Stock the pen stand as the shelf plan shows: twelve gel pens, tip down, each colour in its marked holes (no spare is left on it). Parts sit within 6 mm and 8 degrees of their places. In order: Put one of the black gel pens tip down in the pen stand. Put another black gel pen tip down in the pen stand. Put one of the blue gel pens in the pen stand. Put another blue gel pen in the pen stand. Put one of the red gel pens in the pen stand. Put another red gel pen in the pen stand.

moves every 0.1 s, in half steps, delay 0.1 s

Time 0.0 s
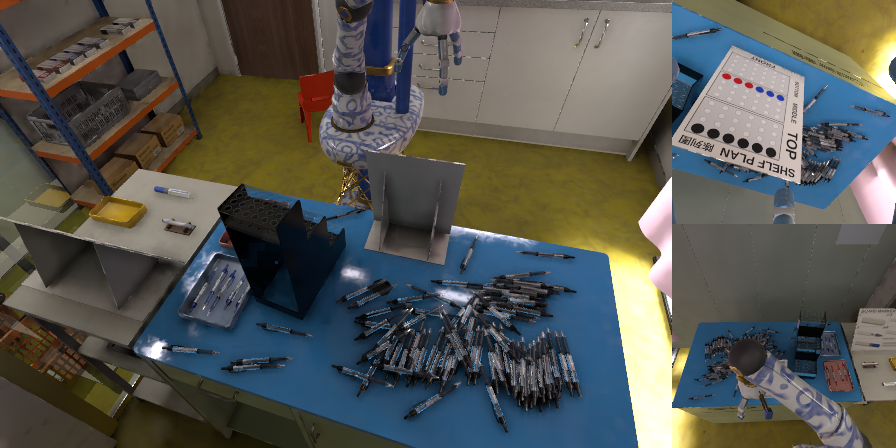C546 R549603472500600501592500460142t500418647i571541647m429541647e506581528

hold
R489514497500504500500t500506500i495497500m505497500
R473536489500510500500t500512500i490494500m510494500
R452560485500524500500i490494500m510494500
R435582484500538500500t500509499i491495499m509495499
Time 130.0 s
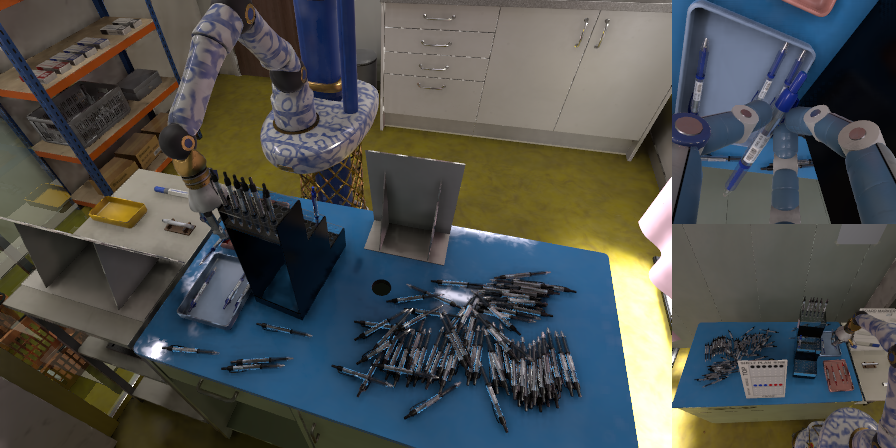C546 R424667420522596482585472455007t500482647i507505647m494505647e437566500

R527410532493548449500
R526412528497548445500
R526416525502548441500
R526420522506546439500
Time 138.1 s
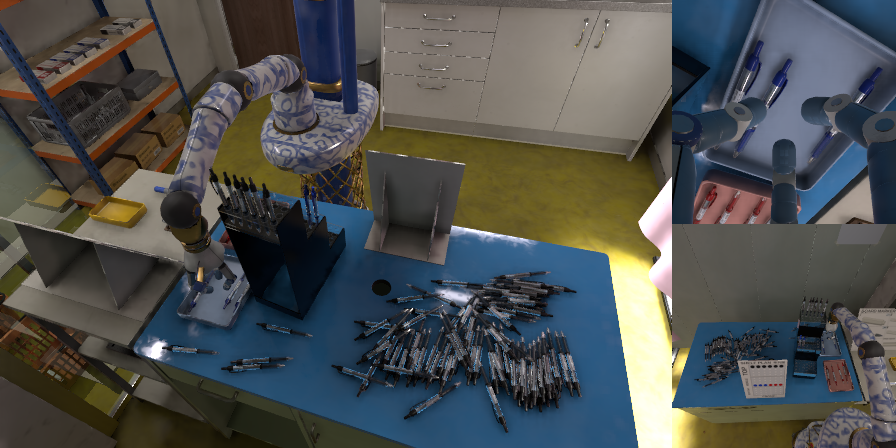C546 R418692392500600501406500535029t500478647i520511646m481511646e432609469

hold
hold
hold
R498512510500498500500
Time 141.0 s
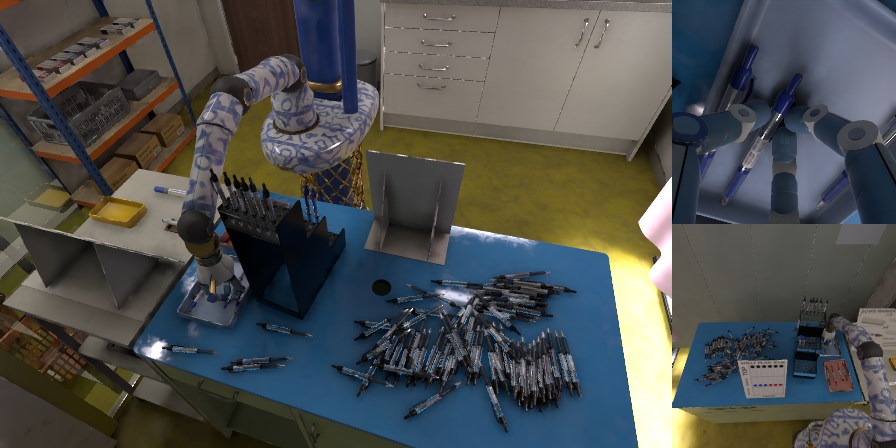C546 R418706396500600499406500533009t500480647i506505647m492505647e431609470

Rm505497500
Rt500504498i495496496m504497497
Rt500507497i492495494m507496495
hold
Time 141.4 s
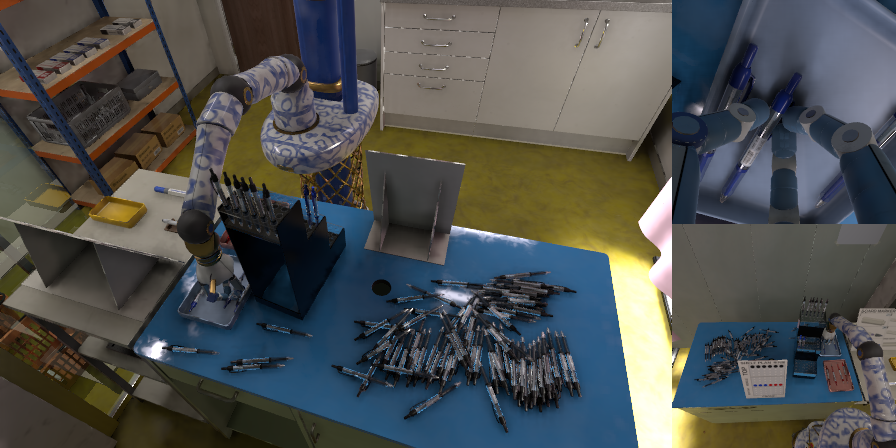C546 R417706396500600499406500533007t500480647i506504648m493504647e431609470

R501500501t500507498i491494495m507496496
R501490501
R501466501
R501440501
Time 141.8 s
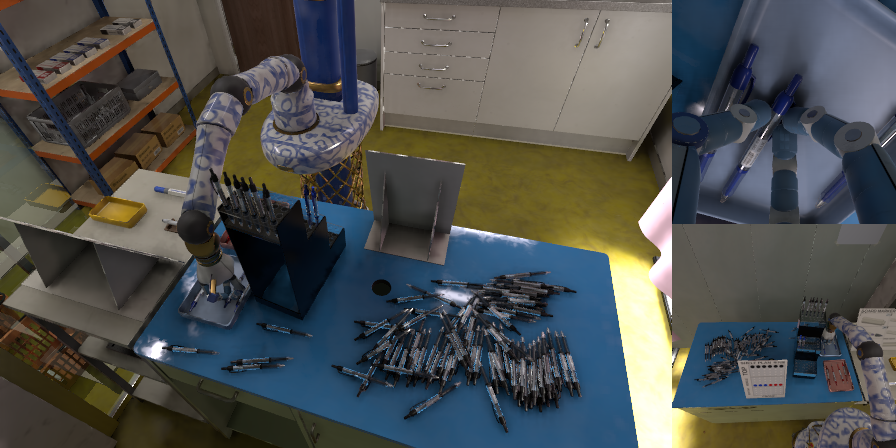C546 R418705396500600500406500533007t500481647i506504647m493504647e431607470

R501442501
R500470500
hold
hold
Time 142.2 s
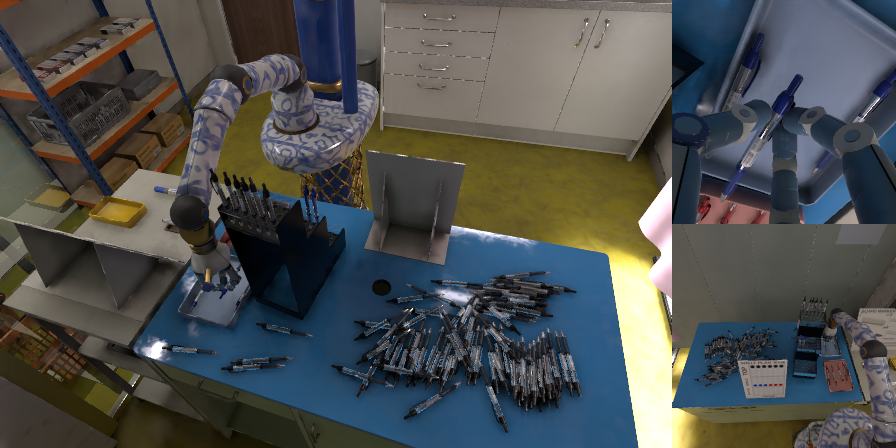C546 R418696396500600500406500533007t500481647i506504647m493505647e431603471

hold
R501476513
R502446526499500499500
R505416543494502494500
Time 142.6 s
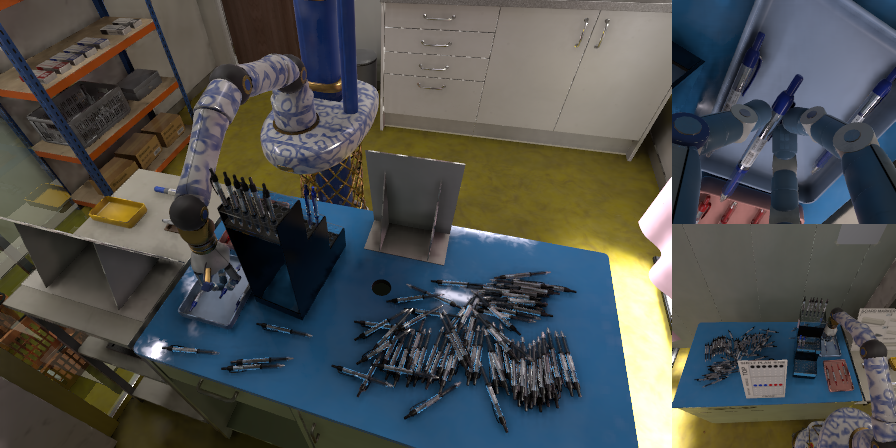C546 R418692398500600500406500533007t500481647i506504647m493505647e432597474

R507400554492502491500
R508392561490502490500
R508390561488504487500
R508392558486504486500e489416593
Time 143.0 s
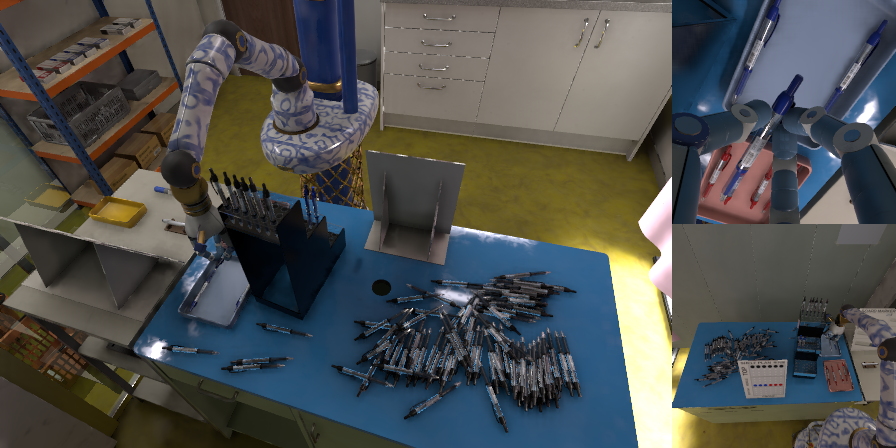C546 R420671409506600492406508534007t500481647i506504647m493505647e431575491

R507392557483502483500e492426596
R507392554481502480500
R509392553477500478500
R510394548472496477500
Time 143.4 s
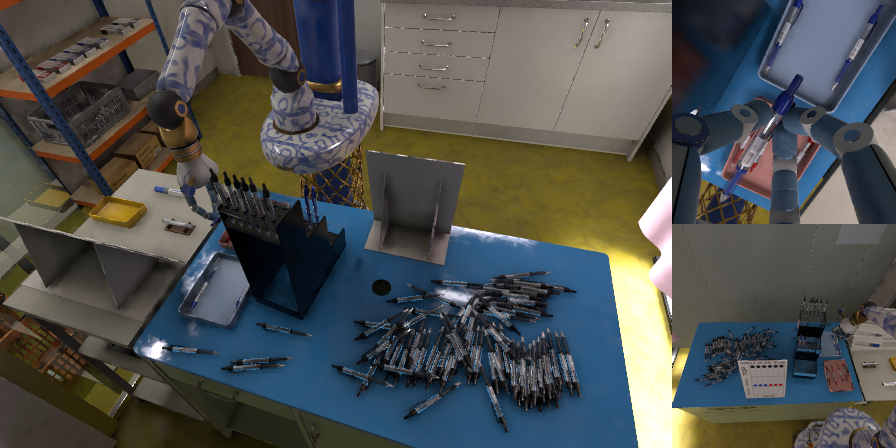C546 R422648420517596478409524534007t500481647i506504647m493505647e432561512

R512398544468492478500
R515408536464486479500
R518416527459480483500
R521428519454474486500
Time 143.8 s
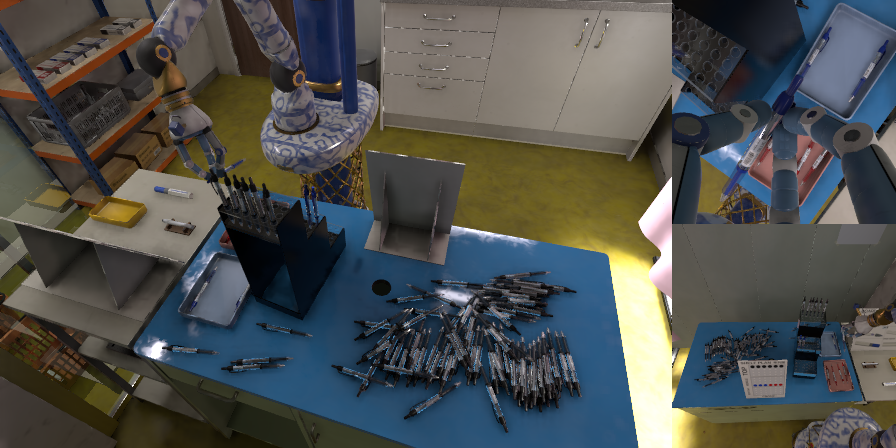C546 R425627428533584457412544518007t500481647i506504647m493505647e438553529

R522440512451472489500
R528456504449470493500
R533470497446472496500
R537484492442474497500
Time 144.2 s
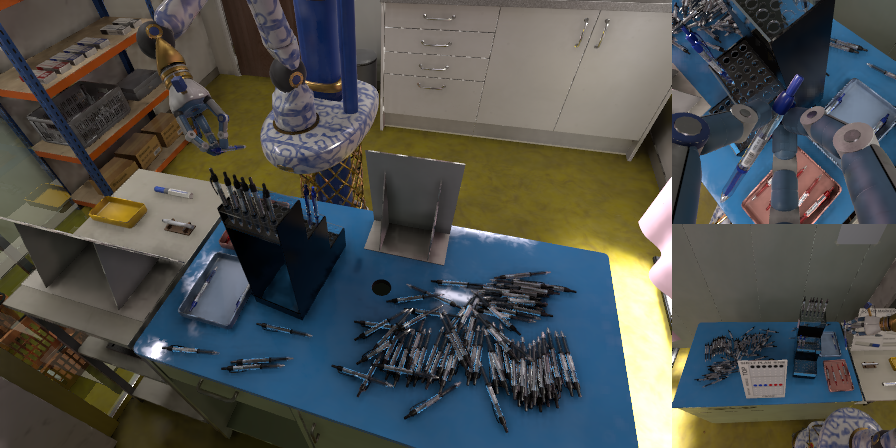C546 R431615430548562438415550484007t500481647i506504647m493505647e442551535

R543494490441476498500
R548508487442478500500
R556518486441478501500
R567530486440480504500
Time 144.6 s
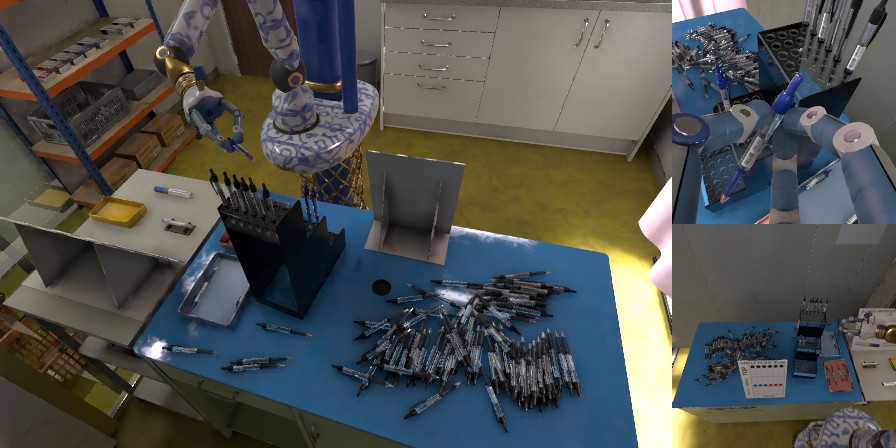C546 R442614427560532427421536451007t500481647i506504647m493505647e438552533

R577540485440484507500
R583548482449490507500
R581550481460494507500e442538439
R564544480474496505500
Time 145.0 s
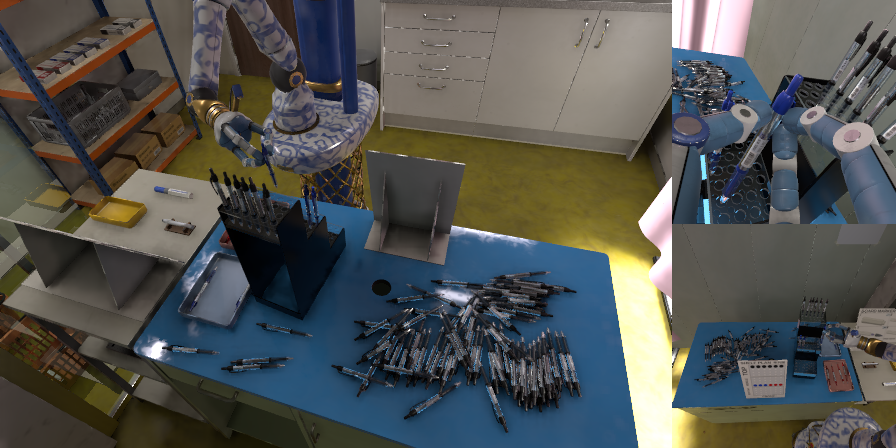C546 R459622423567505426426509434007t500481647i506504647m493505647e426558522

R541534483489498503500
R523518489
hold
hold
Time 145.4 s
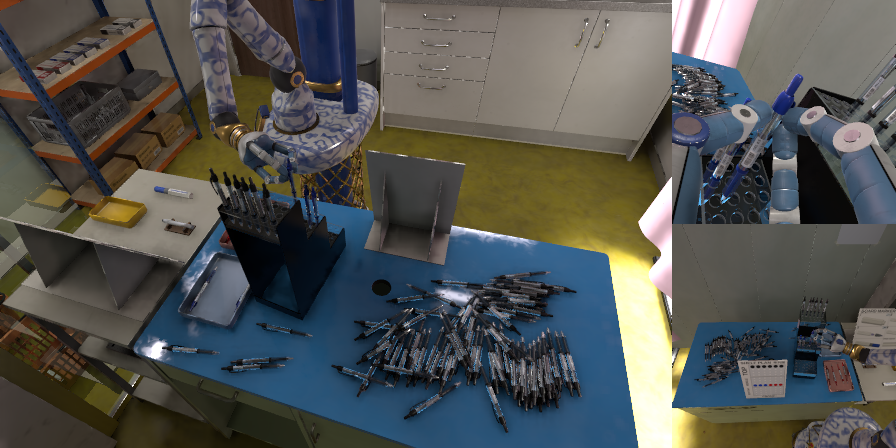C546 R467627420568500426426502432007t500481647i506505647m493505647e422562516

hold
R506504497
R511506495499500499500
R509510495
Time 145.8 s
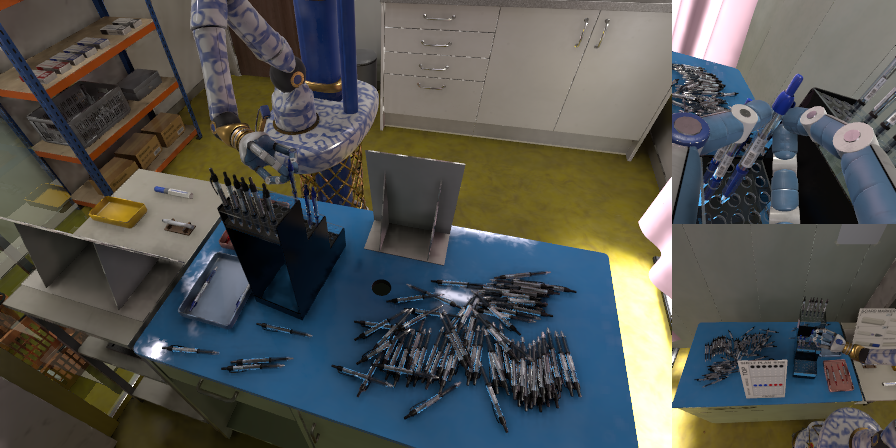C546 R467628420568500426426502432007t500481647i506505647m493505647e422563515

R506514497
R503516500
R500518500
R497522500
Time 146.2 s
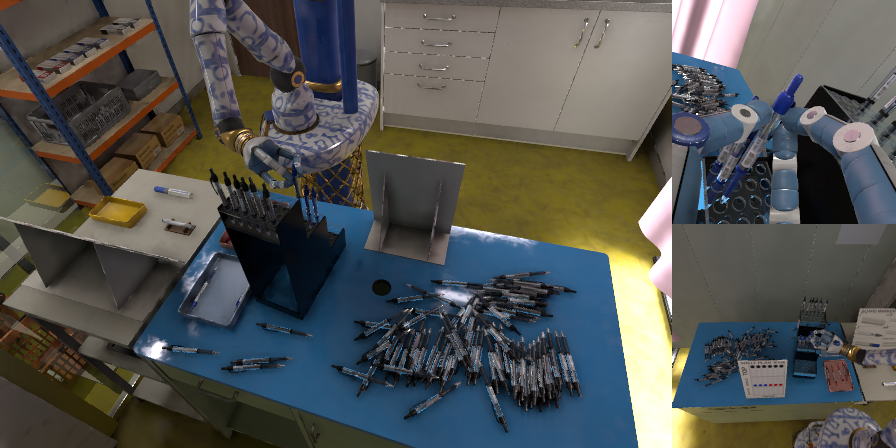C546 R468631419568499426426502432007t500481647i506505647m493505647e420565512

R499528501
R500532500
R500532500
R500528500
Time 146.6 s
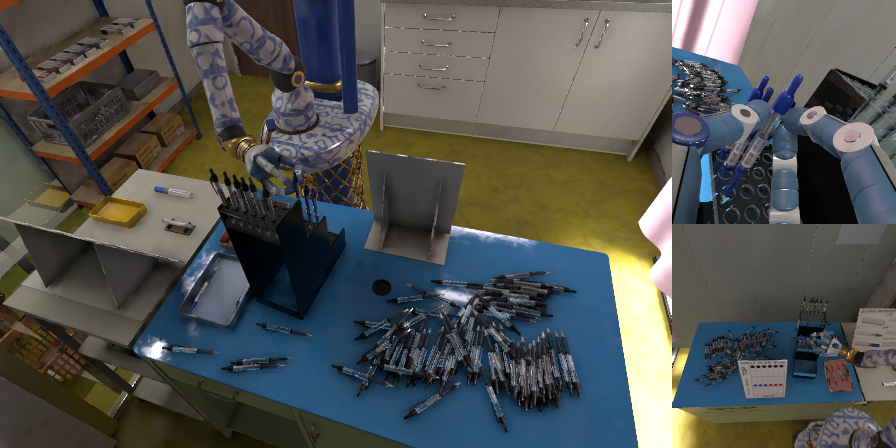C546 R468637419568499426426502432007t500481647i506505647m493505647e416569508

R499522501
R500514500
R500508500501498501500
hold
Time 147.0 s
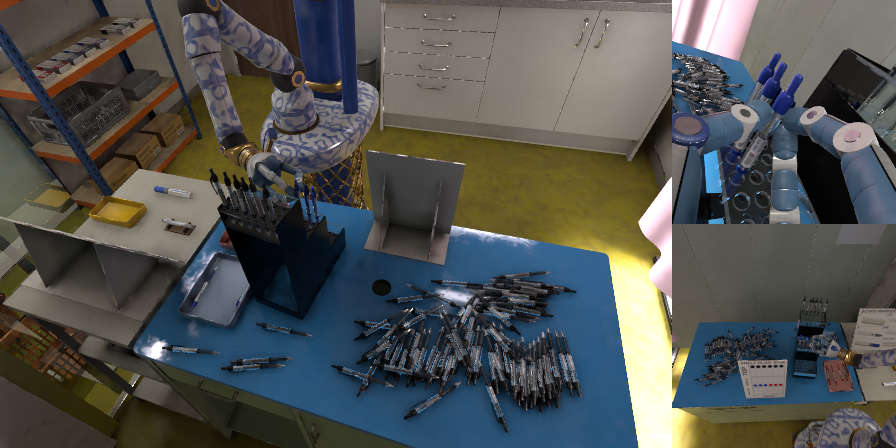C546 R468641419568499426426502432007t500481647i506505647m493505647e415571506

hold
hold
Ri493495495m505496496
Rt500502498i501499497m498500498
Rt500498500i510504499m491504500
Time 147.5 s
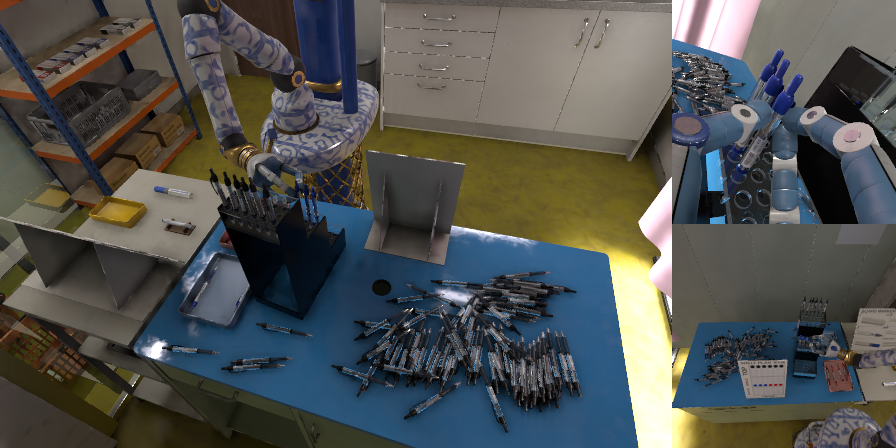C546 R468641420568500427427502432007t500482647i506505647m493505647e415571506

Rt500497500i513506500m488506500
Ri513506501
R500500500t500498500
Ri503501500
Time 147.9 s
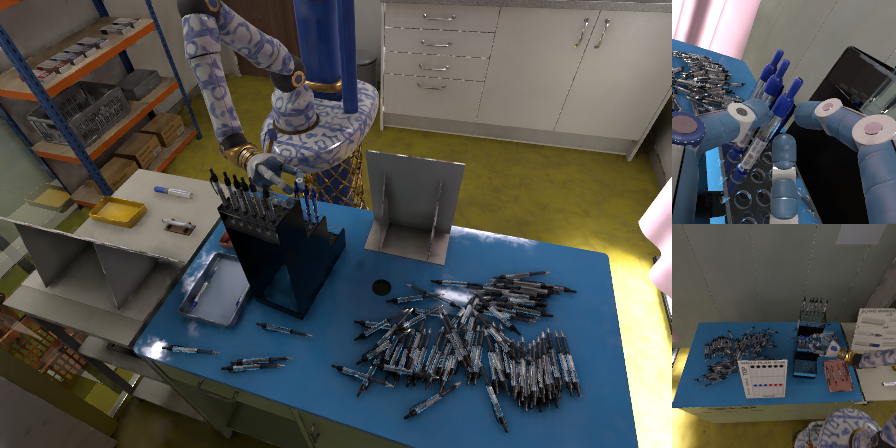C546 R468641420568500427427502432025t500479647i518510647m483510646e415571506

hold
R496496504i499499500
R490488512
R480480522
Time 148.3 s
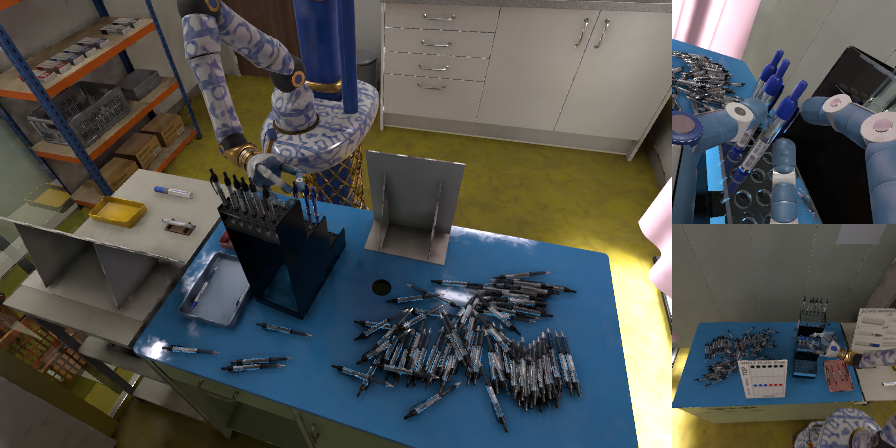C546 R467641420568500427427502432028t500478646i519511647m481511646e415570508

R472474532
R458470546
R442470564
R432480573499500499500
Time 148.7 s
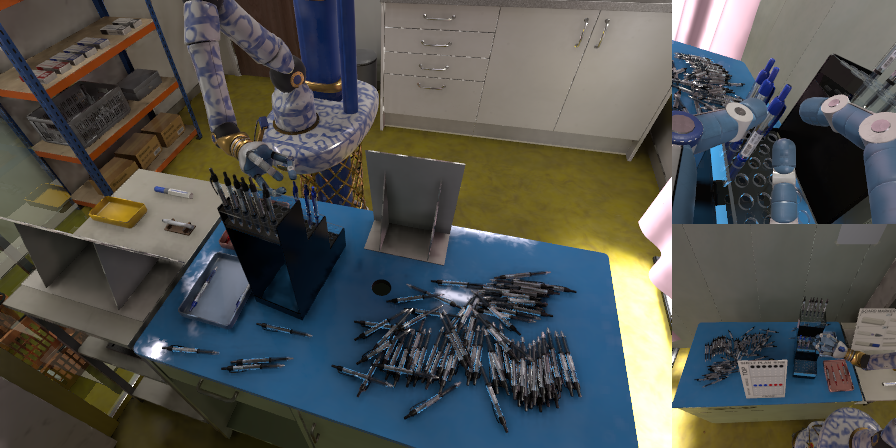C546 R460635428568500427427502432027t500478646i519510647m481511646e418564518

R432496573
R442506561
R458506546
R474502528
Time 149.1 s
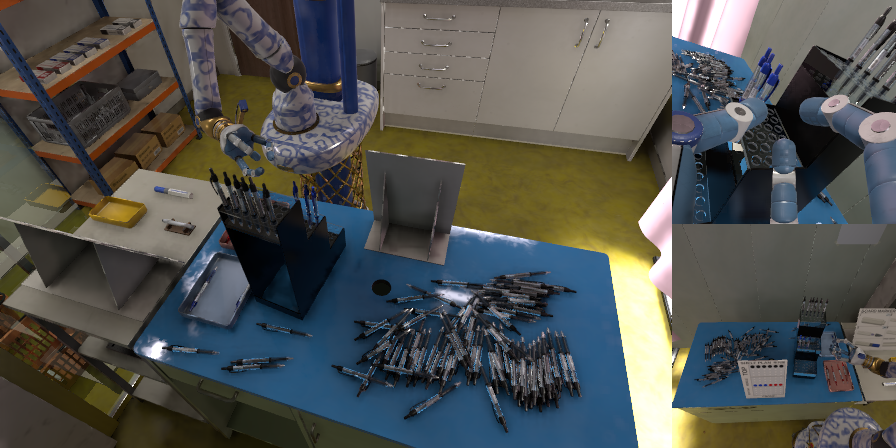C546 R447634443567499426426503433027t500478646i518510647m481511646e416562525

R488500511
R497500503
hold
hold
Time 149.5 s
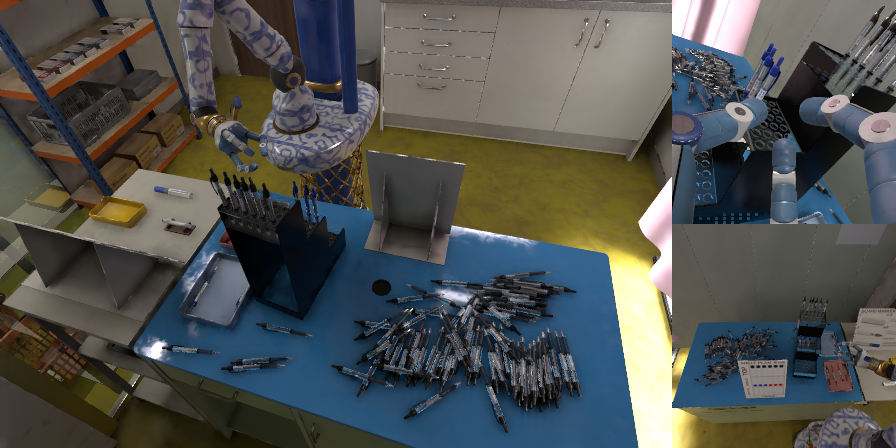C546 R444635445568499427427503432027t500478646i518510647m481511646e415562526

R500504500
R500516500e497516503
R500534500e498534504
R500546500e499546501
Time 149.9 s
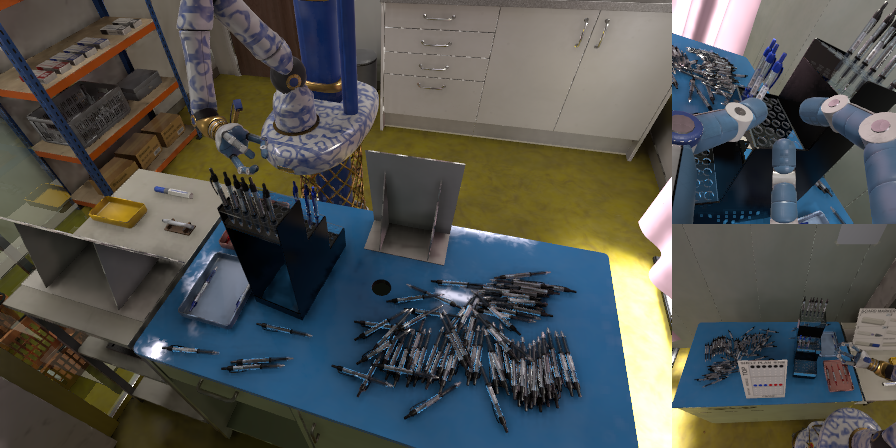C546 R444639445568499427427502432027t500478646i518510647m481511646e414566526

R500554500e493550496
R500552500e493548496
R500544500e499542501
R500538500e504538504
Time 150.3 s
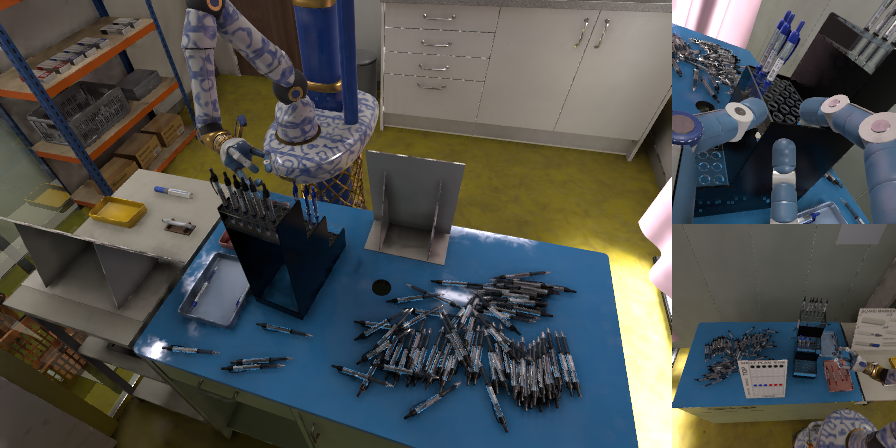C546 R444649445568499427427503432027t500478646i518510647m481511646e413576525

R500530500e513534507
R500516500e511520506
hold
hold
